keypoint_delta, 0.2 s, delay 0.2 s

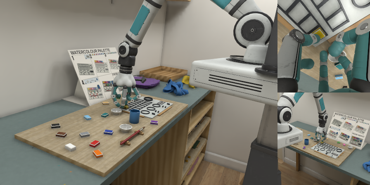R -48 358 1063, -3 100 -5, -47 -6 -88, 26, tips 0 -25 146, 26 -8 108, 11 15 146, -11 15 146, -26 -8 109. Base. Camera 406, 2 27 96, 100 -9 0

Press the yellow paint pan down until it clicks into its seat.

R497484484507500503492498493t500488505i500500500m500501500r500500500l500500500 B500500500
